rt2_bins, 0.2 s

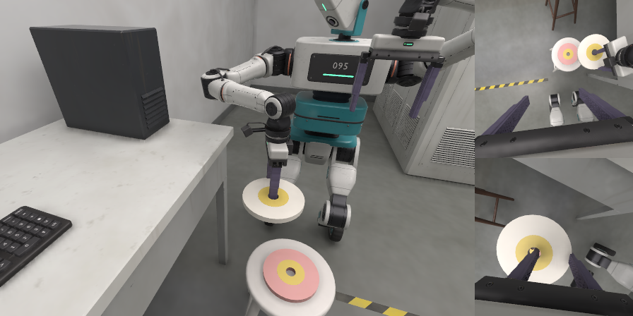R 488 -150 728, -1 0 -100, -96 -27 1, 73. L 418 98 984, 0 0 -100, 0 -100 0, 128. Camera 1083 -83 1191, -82 -25 -52, -30 96 1

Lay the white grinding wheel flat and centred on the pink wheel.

0 136 145 96 128 128 132 129 128 128 128 128 128 128 0
